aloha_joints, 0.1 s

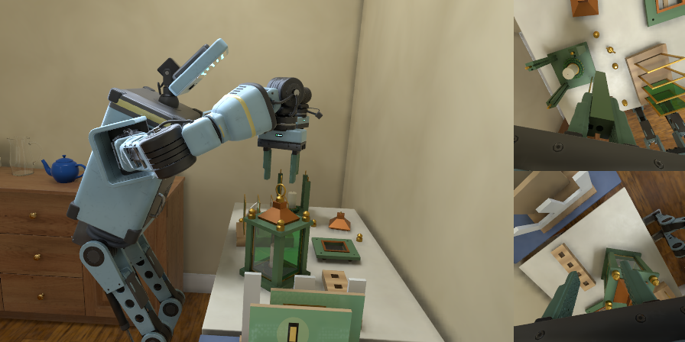R joints 129 61 -79 92 99 -115 145, 476 -398 389, 1 0 -100, -93 36 -1, 56. L joints 128 39 -88 75 -81 105 8, 568 282 361, 0 0 -100, -50 -87 0, 22. Torso joints 447. Base. Camera 439 -1313 622, -2 97 -24, 100 4 5
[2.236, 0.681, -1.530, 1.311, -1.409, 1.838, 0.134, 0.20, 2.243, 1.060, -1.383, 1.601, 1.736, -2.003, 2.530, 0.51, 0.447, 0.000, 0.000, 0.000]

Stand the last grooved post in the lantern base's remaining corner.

[2.276, 0.749, -1.568, 1.391, -1.373, 1.830, -0.187, 0.01, 2.243, 1.060, -1.383, 1.602, 1.735, -2.004, 2.530, 0.51, 0.447, 0.000, 0.000, 0.000]
